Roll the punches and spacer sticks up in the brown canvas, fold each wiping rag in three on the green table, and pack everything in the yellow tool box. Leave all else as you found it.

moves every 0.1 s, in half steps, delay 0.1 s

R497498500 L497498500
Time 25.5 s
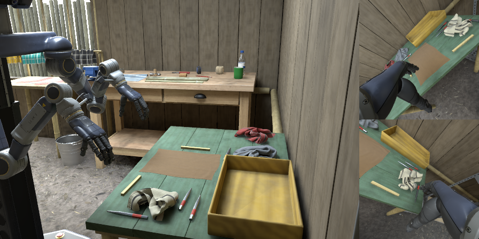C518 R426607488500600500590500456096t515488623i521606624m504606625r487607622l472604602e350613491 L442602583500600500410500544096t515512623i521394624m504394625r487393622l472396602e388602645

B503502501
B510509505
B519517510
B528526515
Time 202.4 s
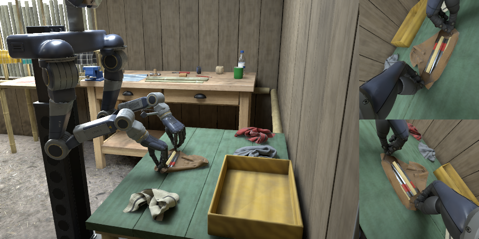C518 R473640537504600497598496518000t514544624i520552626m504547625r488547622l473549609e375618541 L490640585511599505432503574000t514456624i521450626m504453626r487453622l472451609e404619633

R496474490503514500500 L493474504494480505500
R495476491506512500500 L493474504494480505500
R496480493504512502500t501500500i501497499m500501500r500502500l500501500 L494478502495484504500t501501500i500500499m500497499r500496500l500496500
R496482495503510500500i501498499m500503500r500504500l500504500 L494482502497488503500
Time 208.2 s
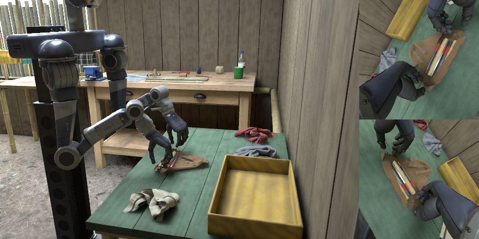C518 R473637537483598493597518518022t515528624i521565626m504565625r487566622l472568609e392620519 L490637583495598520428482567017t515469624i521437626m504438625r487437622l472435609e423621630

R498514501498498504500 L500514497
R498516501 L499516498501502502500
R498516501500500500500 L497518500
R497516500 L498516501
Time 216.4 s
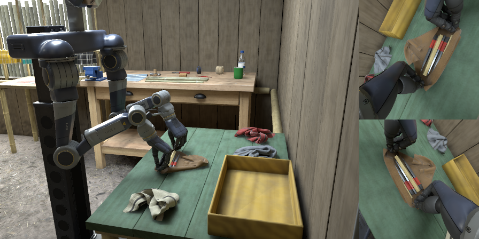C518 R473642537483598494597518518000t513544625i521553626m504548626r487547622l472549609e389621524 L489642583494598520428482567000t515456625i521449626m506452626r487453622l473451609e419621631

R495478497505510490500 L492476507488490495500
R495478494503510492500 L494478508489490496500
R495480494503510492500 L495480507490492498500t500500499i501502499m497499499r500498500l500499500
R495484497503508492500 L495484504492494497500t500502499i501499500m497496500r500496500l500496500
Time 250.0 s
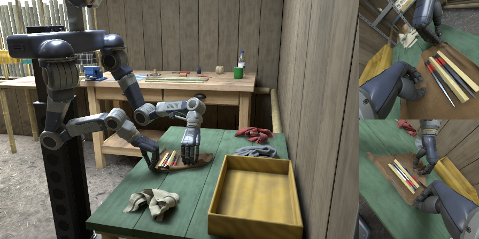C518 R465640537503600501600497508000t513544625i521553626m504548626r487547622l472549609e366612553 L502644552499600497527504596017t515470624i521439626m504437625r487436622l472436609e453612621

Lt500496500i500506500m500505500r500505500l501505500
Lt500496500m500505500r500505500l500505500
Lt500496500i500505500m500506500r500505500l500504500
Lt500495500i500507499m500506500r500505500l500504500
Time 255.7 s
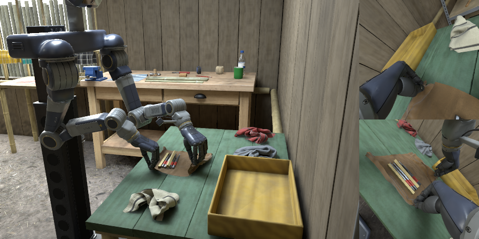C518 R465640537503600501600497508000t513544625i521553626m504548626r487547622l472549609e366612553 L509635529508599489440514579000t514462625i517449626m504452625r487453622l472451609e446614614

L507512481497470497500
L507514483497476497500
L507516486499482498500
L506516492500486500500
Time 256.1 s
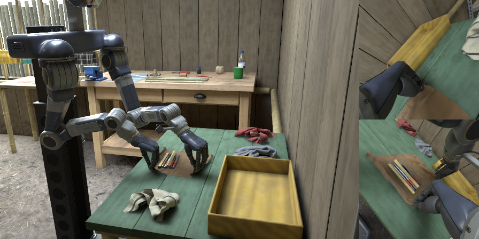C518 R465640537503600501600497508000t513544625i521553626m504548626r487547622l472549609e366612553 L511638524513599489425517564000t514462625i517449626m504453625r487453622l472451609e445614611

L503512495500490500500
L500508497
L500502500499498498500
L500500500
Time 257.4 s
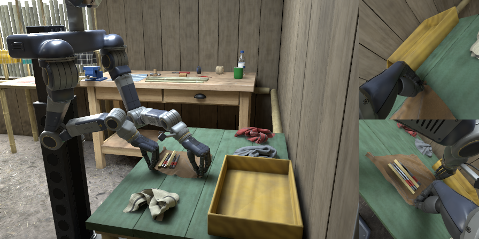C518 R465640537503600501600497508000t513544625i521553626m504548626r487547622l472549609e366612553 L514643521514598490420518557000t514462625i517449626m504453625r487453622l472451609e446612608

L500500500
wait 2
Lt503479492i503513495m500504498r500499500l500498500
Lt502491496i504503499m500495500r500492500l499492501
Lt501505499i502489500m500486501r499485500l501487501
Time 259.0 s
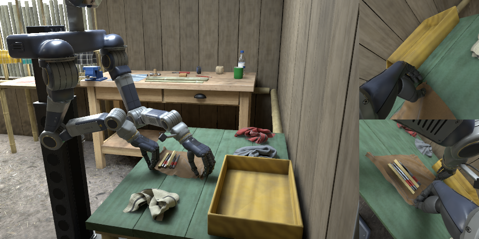C518 R465640537503600501600497508000t513544625i521553626m504548626r487547622l472549609e366612553 L515643521514598490420518557024t515473624i521434625m504434625r487433622l472431609e447612608

L498490504
L499480508
L498464515
L495454525
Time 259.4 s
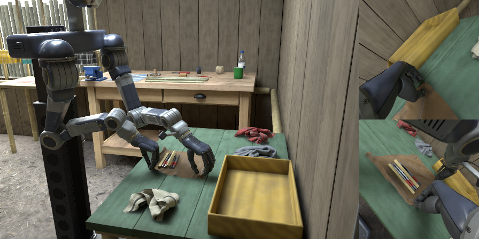C518 R465640537503600501600497508000t513544625i521553626m504548626r487547622l472549609e366612553 L515640522514598490420518557024t515473624i521434625m504434625r487433622l472431609e447612608

L493452535501500502500
L488460550
L480474568503498503500
L474486583504498505500
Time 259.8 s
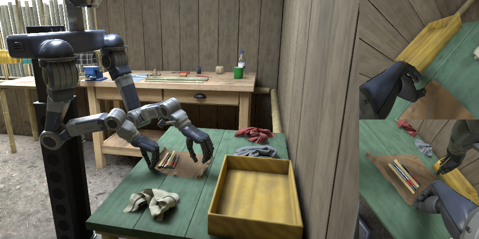C518 R465640537503600501600497508000t513544625i521553626m504548626r487547622l472549609e366612553 L513631529514599490420517557024t515473624i521434625m504434625r487433622l472431609e446614611

L473492590504498505500
L470494593504498505500
L470496593502498506500
L465496591504496505500
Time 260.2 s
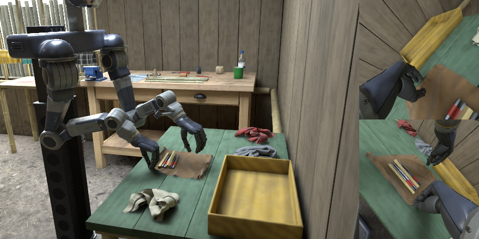C518 R465640537503600501600497508000t513544625i521553626m504548626r487547622l472549609e366612553 L507628551511599493418513556024t515473624i521434625m504434625r487433622l472431609e434619622

L460498588504496505500
L452502582504496505500
L441504573504496507500
L434506568504494507500
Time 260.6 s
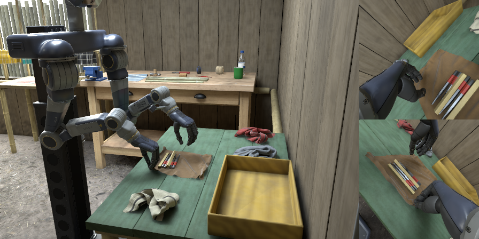C518 R465640537503600501600497508000t513544625i521553626m504548626r487547622l472549609e367612553 L499628567508600494417510554024t515473624i521434625m504434625r487433622l472431609e424621628

L433510563505494506500
L437514555505496506500
L443518541
L454520529
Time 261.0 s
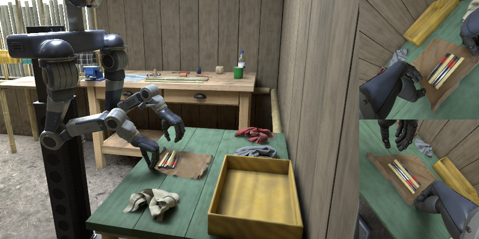C518 R465640537503600501600497508000t513544625i521553626m504548626r487547622l472549609e367612553 L485630581504600497414504551024t515473624i521434625m504434625r487433622l472431609e407620635

L462520520
L474514512
L486508505
L494502502
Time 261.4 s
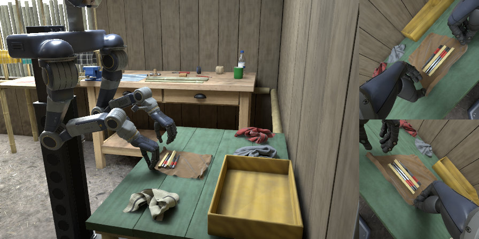C518 R465640537503600501600497508000t513544625i521553626m504548626r487547622l472549609e367612553 L477634586503600498414504551024t515473624i521434625m504434625r487433622l472431609e395616641

L497500500
hold
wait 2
L498500501500498500500
L498504501
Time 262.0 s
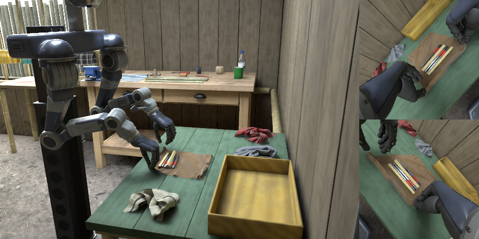C518 R465640537503600500600497508000t513544625i521553626m504548626r487547622l472549609e367612553 L476635586503600498414504551024t515473624i521434625m504434625r487433622l472431609e394616641

L497510500501496502500
L496516501501492502500
L494520502501490502500
L494524502501490502500
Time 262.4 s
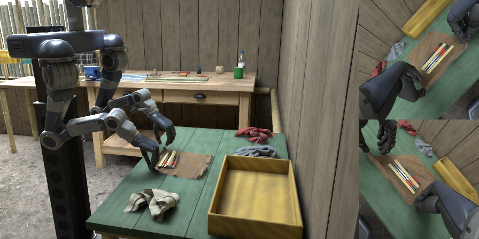C518 R465640537503600501600497508000t513544625i521553626m504548626r487547622l472549609e367612553 L476638587502600499412502547024t515473624i521434625m504434625r487433622l472431609e393615642

L496522501
L496520501500496500500
L498518501
L500514500
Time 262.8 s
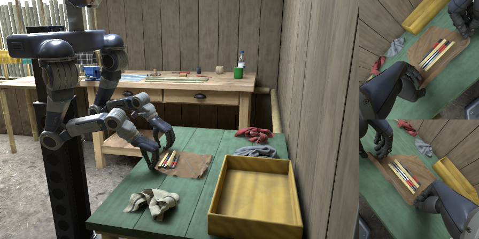C518 R465640537503600501600497508000t513544625i521553626m504548626r487547622l472549609e367612553 L475642587502600499410502543024t515473624i521434625m504434625r487433622l472431609e391614643

hold
L497502500
hold
hold
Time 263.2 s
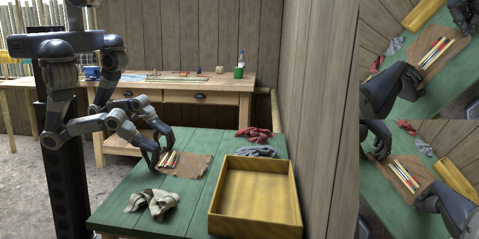C518 R465640537503600500600497508000t513544625i521553626m504548626r487547622l472549609e367612553 L475644587502600499410502543024t515473624i521434625m504434625r487433622l472431609e390614643

hold
Lt500495500i500504500m500504500r500505500l500506500
hold
Li500504500m500504500r500505500l501506500
Lt500496500i500504500m500505500r500505500l501506500
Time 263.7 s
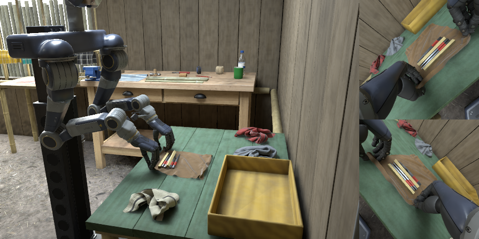C518 R465640537503600500600497508000t513544625i521553626m504548626r487547622l472549609e367612553 L475644587502600499410502543016t515469624i521437625m504437625r487438622l472436609e390614643

Lt500496500i500504500r500505500l500506500
Li500504500m500505500r500505500l500506500
Lt500496500i500504500m500505500r500506500l500506500
Lt500496500i500504500m500505500r500506500l500506500
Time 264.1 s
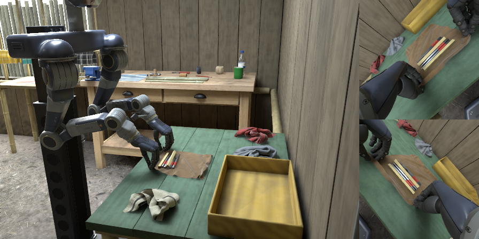C518 R465640537503600500600497508000t513544625i521553626m504548626r487547622l472549609e367612553 L475644587502600499410502543006t515464624i521442625m504443625r487444622l472444610e390614643

Lt500496500i500504500m500505500r500506500l500506500
Lt500496500i500505500m500505500r500506500l500505500
Lt499496500i500505500m500505500r500505500
Lt499495500i500505500m500505500
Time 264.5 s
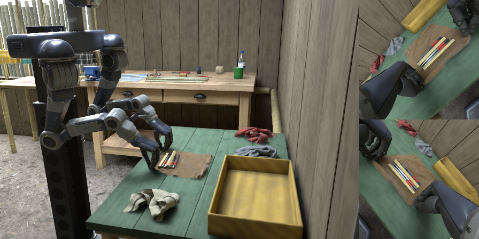C518 R465640537503600500600497508000t513544625i521553626m504548626r487547622l472549609e367612553 L475644587502600499410502543000t516461625i521446626m504449625r487451622l472450610e390614643

Lt500494500i500506499m500504500
Lt500492499i500507498
Lt500491497m500503498
Lt501482493i499511496m501506497
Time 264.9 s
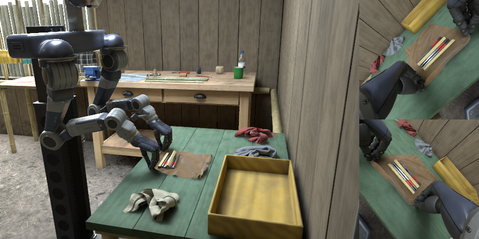C518 R465640537503600500600497508000t513544625i521553626m504548626r487547622l472549609e367612553 L475644587502600499410502543000t515460626i521448626m504451627r487453622l472451610e390614643

Lt502474489i498515494m501508496
Lt502472488i498516493m501508496
hold
hold
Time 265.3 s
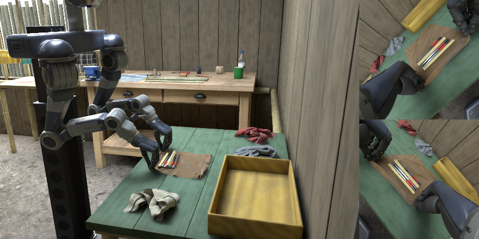C518 R465640537503600501600497508000t513544625i521553626m504548626r487547622l472549609e367612553 L475644587502600499410502543000t516459625i522448626m504452626r487453622l472451610e390614643

hold
hold
hold
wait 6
L500498500
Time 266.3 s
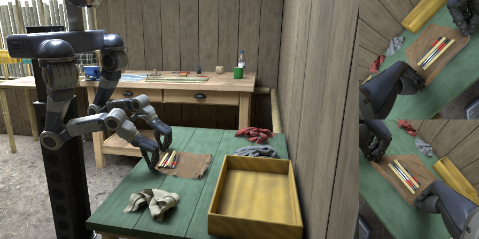C518 R465640537503600500600497508000t513544625i521553626m504548626r487547622l472549609e367612553 L475644587502600499410502543000t516459625i522448626m504452626r487453622l472451610e390614643

R499498498 L503492500
R500496497 L506488500
R502494496500502500500 L510484499
R505494496501502502500 L513482499500502503500
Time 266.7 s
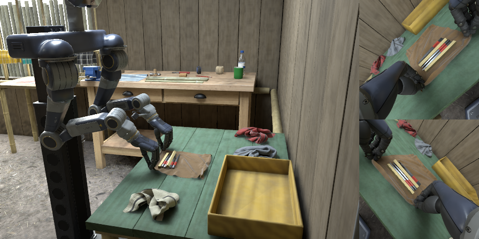C518 R465640537503600501600497507000t513544625i521553626m504548626r487547622l472549609e367613552 L477642587502600499410502543000t516459625i522448626m504452626r487453622l472451610e392615642

R510492496501504504500 L516482497500502506500
R514492495502508509500 L517484496501502507500
R516490494504510510500 L520488496502502509500
R515490493504510510500 L520488496501504510500
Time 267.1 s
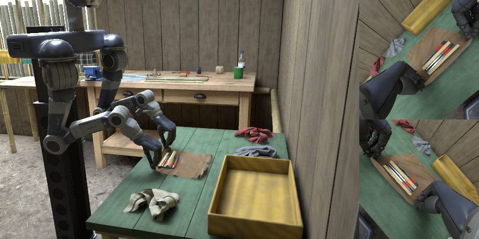C518 R467638536499600502600501503000t513544625i521553626m504548626r487547622l472549609e371616548 L480639586497600500410498544000t516459625i522448626m504452626r487453622l472451610e398617639

R518492493502508509500 L519488494501504510500
R519492494502508509500 L520490496502502509500
R519492494502506509500 L520492496501502507500
R519494494502504509500 L522494494501500507500
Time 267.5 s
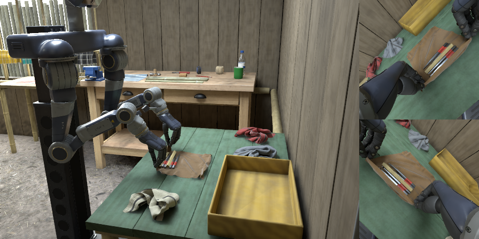C518 R471637535492600504600508497000t513544625i521553626m504548626r487547622l472549609e380620536 L484637585490600501412491546000t516459625i522448626m504452626r487453622l472451610e408620634

R517496496504504507500 L519496494501500507500
R514498495502502506500 L514496495501500504500
R509498498 L507496499500500503500
hold
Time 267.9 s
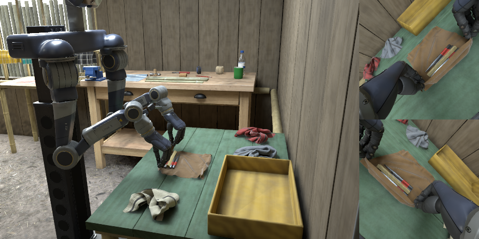C518 R475636533487599506599514495000t513544625i521553626m504548626r487547622l472549609e389621523 L488636584486599502412487546000t516459625i522447626m504452626r487453622l472451610e416621631

R500498500500502500500 L500498500
hold
R499498498500500500500
hold
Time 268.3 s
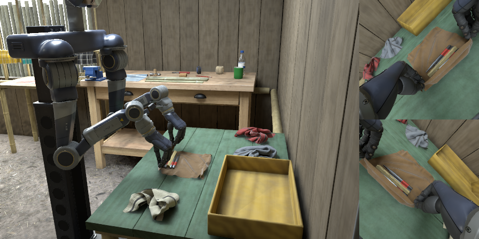C518 R475636533486599506599514494000t513544625i521553626m504548626r487547622l472549609e390621521 L488636584485599501412486546000t516459625i522447626m504452626r487453622l472451610e417621631

hold
hold
R498500501
hold
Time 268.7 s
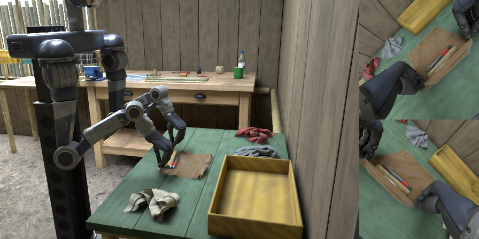C518 R475636533486599506599514494000t513544625i521553626m504548626r487547622l472549609e390621521 L488636584485599501412486546000t516459625i522448626m504452626r487453622l472451610e417621631

hold
R500496500 L500498500
R504494499 L504496499
R509492498e518498471 L509492498
